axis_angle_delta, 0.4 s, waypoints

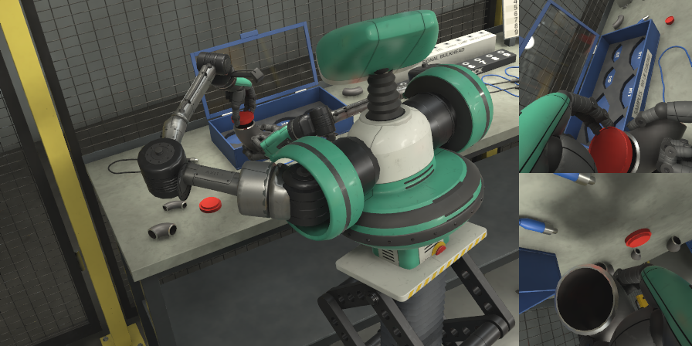R 521 -13 144, 100 7 2, -3 70 -71, 46, tips 24 23 123, 27 84 125, 6 83 126, -10 43 55, -22 42 50. L 525 11 217, 6 2 -100, -47 88 -1, 53, tips 11 -13 124, 25 -80 125, 7 -82 125, -10 -43 56, -22 -42 51. Base. Camera -673 829 977, 68 -48 -55, -63 -77 -11

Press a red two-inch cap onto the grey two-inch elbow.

right position: 0.0 0.0 0.1; rotation: 0.21 0.98 0.07 0.1; gripper: 3.1; thumb: -0.5 3.2 -1.1; index: -0.4 -2.3 -0.3; middle: 0.0 -2.0 -0.5; ring: 0.0 0.0 0.0; little: 0.0 0.0 0.0
left position: -0.2 0.1 -1.0; rotation: -0.42 -0.91 0.00 1.1; gripper: 3.8; thumb: 0.1 -1.7 -0.2; index: -0.1 0.8 -0.1; middle: 0.0 0.8 -0.2; ring: 0.0 0.0 0.0; little: 0.0 0.1 0.0
